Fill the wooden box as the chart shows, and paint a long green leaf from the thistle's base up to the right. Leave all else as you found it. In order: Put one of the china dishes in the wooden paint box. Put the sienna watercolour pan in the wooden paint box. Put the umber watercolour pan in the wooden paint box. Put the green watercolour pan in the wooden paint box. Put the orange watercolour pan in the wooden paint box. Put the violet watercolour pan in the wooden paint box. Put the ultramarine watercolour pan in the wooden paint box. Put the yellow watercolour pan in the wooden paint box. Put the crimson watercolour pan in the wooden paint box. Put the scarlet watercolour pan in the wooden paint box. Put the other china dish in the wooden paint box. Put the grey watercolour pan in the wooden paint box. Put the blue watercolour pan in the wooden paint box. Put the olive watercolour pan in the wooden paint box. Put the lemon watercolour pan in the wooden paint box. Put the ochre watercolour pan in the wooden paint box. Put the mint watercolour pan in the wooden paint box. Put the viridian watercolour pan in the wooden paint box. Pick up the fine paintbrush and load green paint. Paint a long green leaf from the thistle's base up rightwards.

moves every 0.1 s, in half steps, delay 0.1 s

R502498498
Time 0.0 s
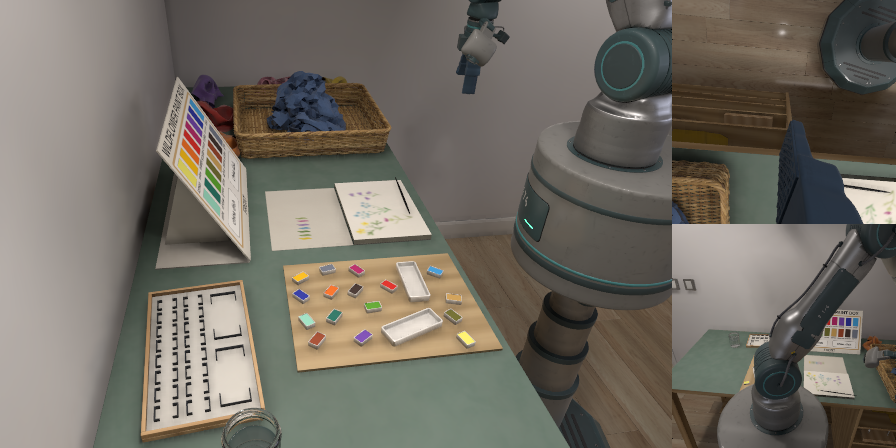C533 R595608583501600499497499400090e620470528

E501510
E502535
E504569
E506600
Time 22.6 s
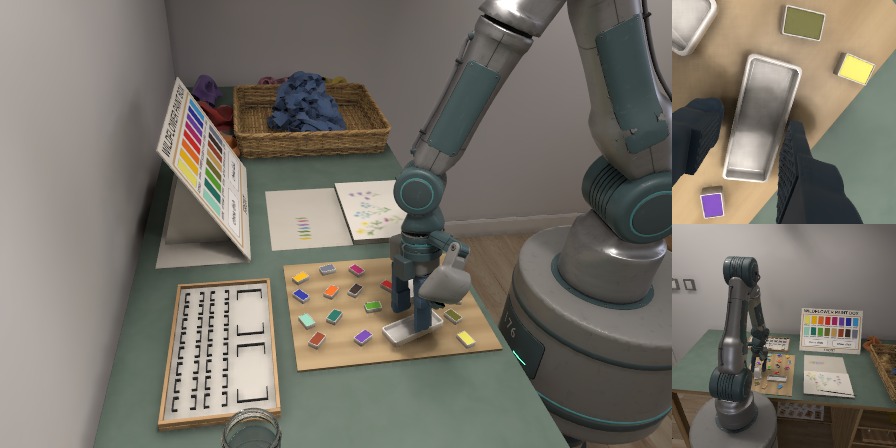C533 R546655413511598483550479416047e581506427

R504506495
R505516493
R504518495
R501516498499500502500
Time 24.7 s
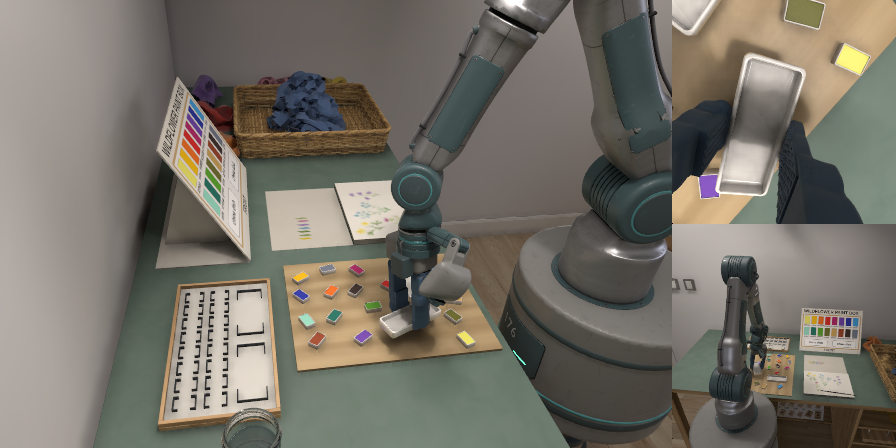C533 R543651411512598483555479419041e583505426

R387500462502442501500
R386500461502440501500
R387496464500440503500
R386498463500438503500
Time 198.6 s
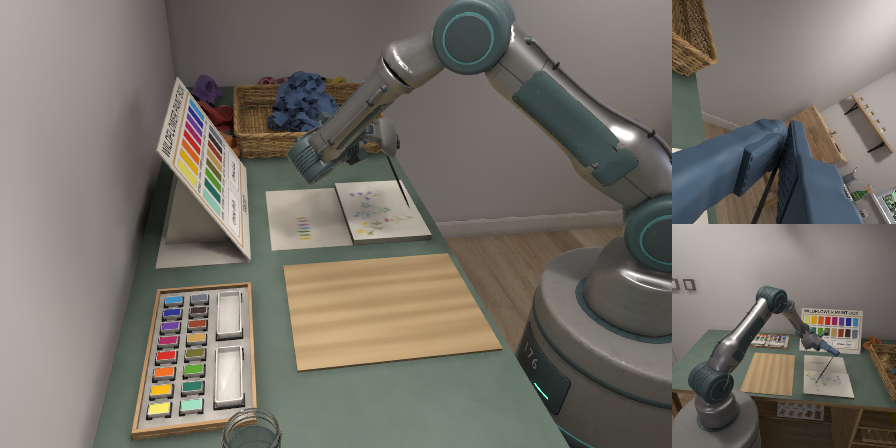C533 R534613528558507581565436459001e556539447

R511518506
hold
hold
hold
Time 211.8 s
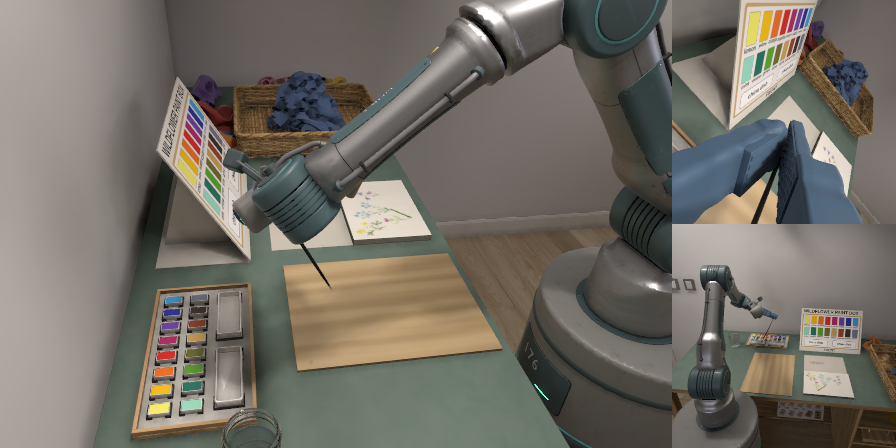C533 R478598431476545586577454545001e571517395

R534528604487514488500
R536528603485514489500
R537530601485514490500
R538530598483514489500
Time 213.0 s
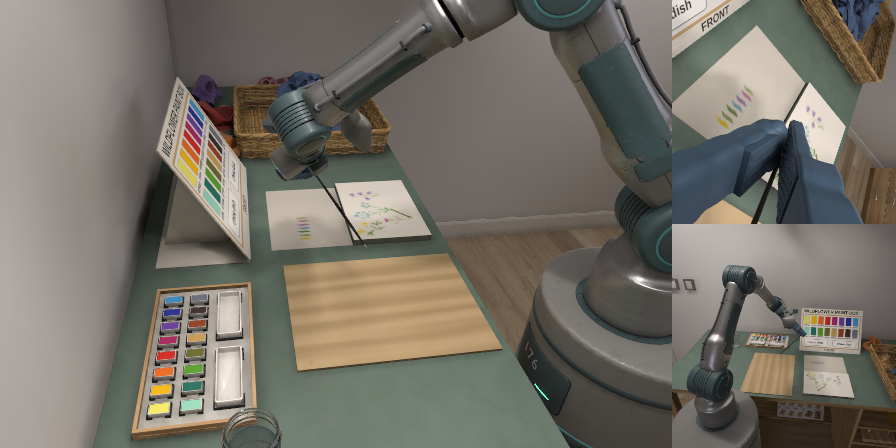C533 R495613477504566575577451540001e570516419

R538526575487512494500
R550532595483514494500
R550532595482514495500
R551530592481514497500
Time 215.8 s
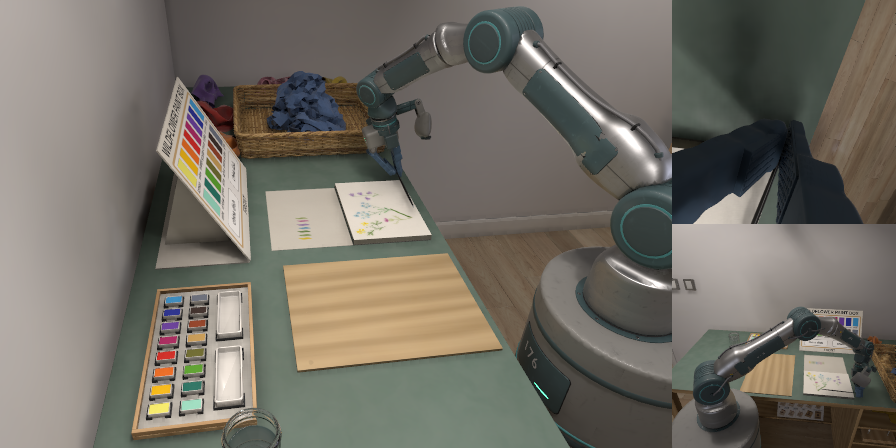C533 R551659560530595510593469518001e580550486

R502512498
R502506498
hold
hold
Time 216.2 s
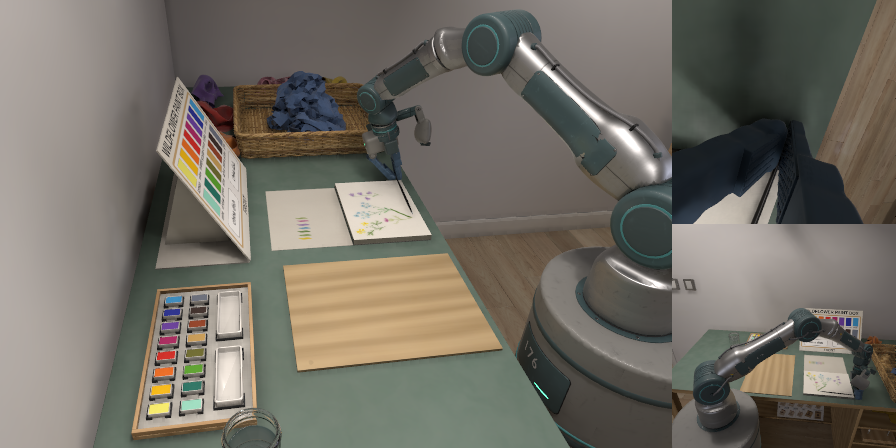C533 R551663560529595510594469517001e579551486

hold
R502496498500500500528
hold
hold
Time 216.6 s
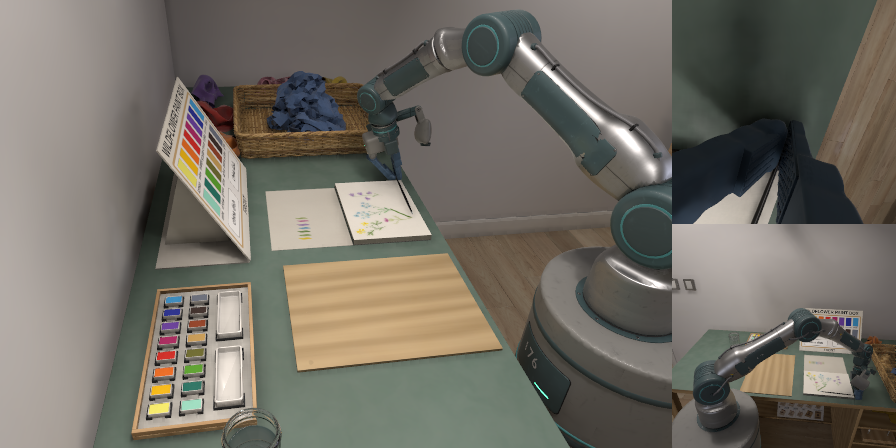C533 R551663560529595510594469517001e579551486

hold
hold
hold
hold
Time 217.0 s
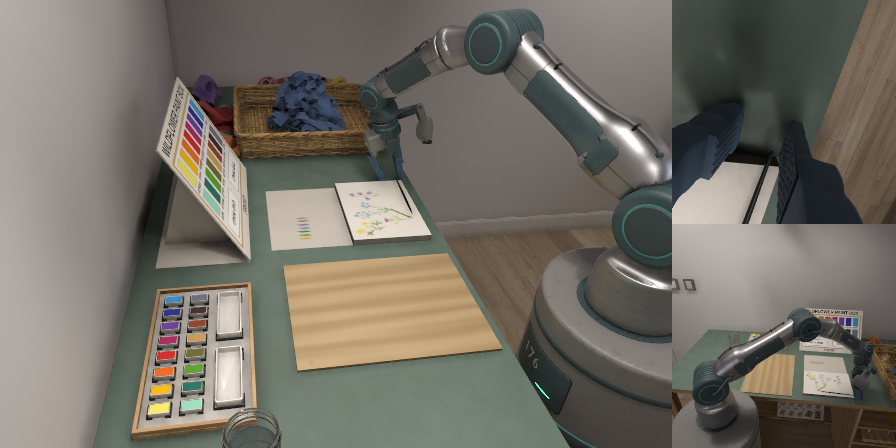C533 R551661560529595510594470518032e580551486

hold
R496504506
R493500522
R493480534
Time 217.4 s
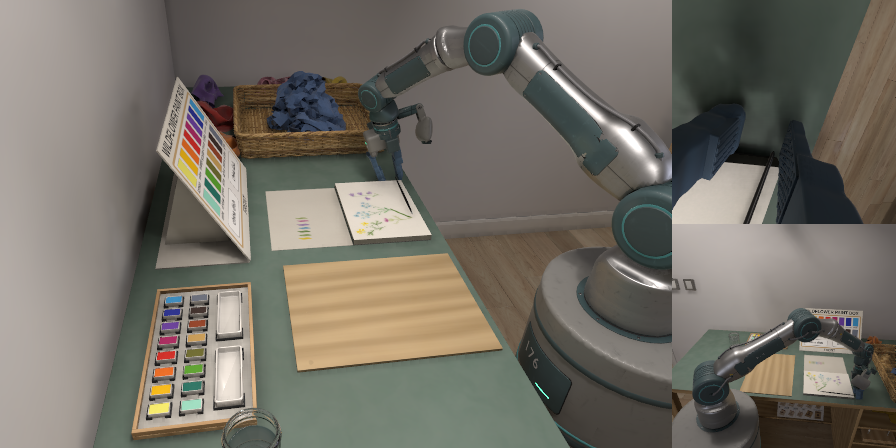C533 R551661560529595510594470518032e579552486

R499448534
R511418524502508498500
R526400513502516500500
R540398506500524500500
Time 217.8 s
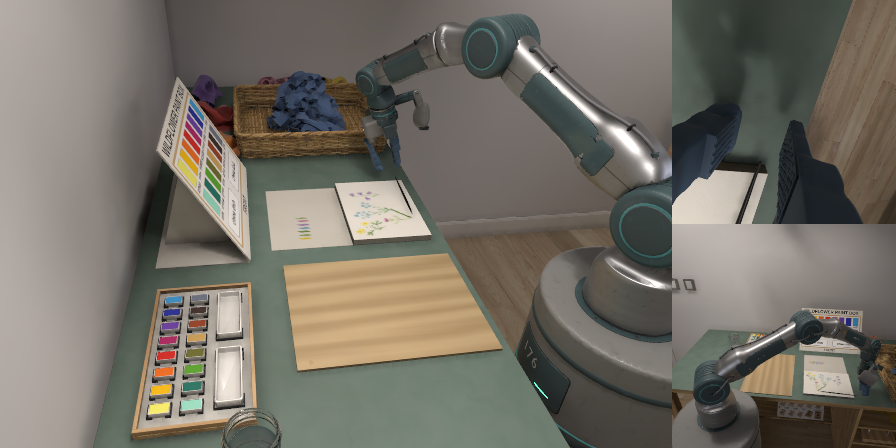C533 R550652567530595509594469516034e580552488

R550402507500528500500
R546416505500526500500
R534438502500520500500
R522464500500512498500
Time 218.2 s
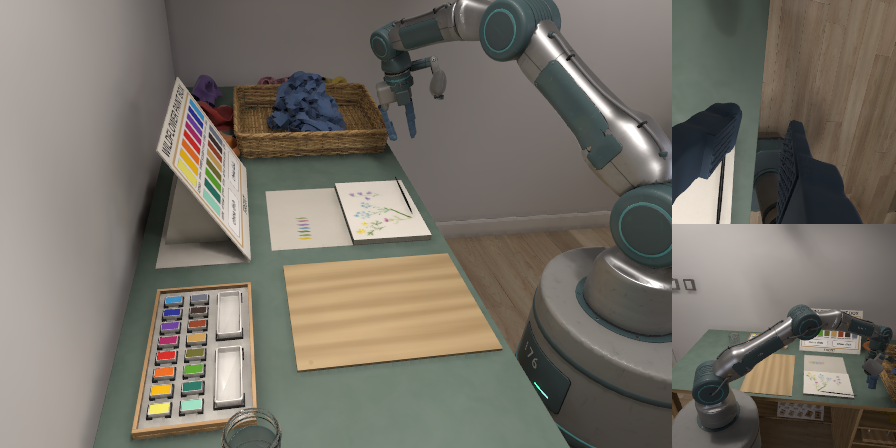C533 R559632569530595505595470498034e587544487

R510484500
hold
hold
hold
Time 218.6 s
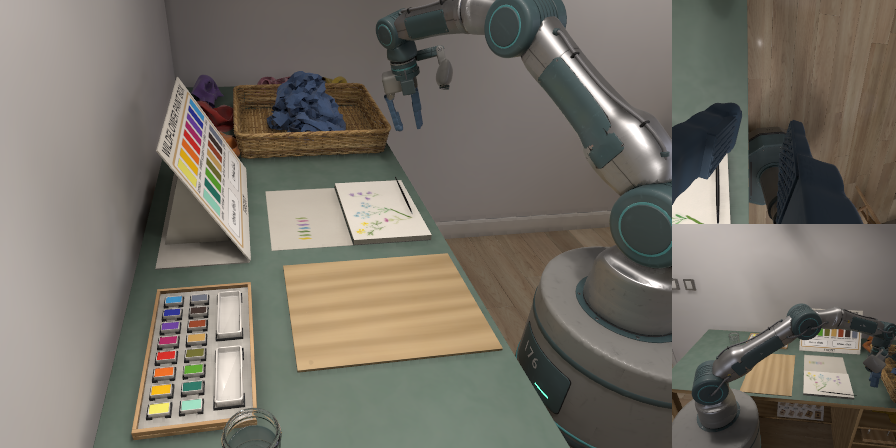C533 R562628569531595503595469493034e588543487

hold
hold
hold
hold
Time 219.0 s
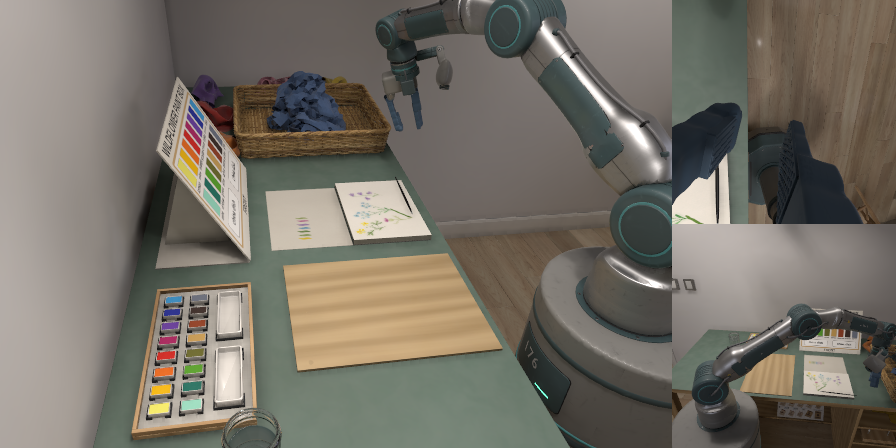C533 R562628569532595503595469493034e588543487

hold
hold
hold
hold
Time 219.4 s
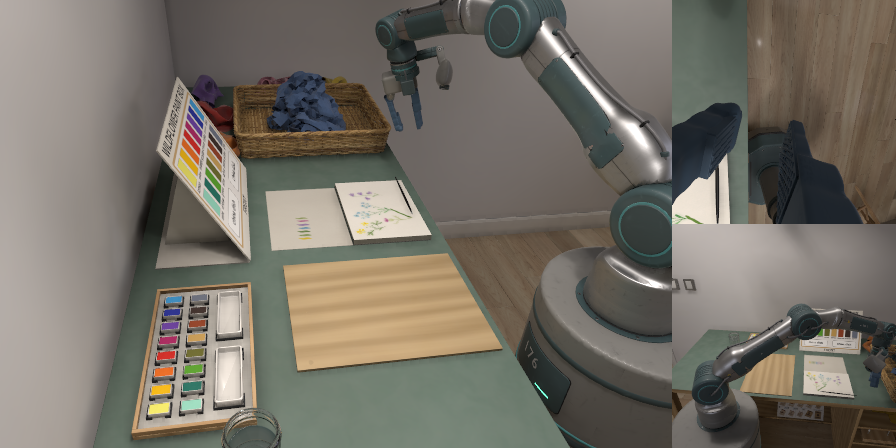C533 R562628569532595503595469493034e588544487

hold
hold
hold
hold
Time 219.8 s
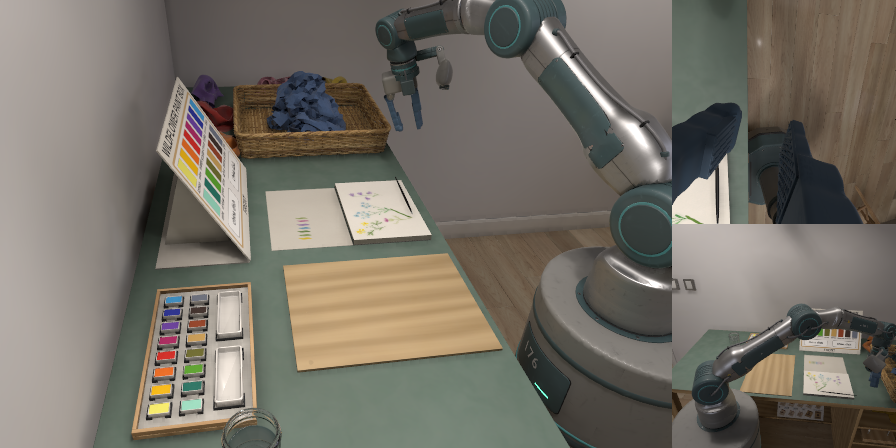C533 R562628569532595503595469493034e588544487

done
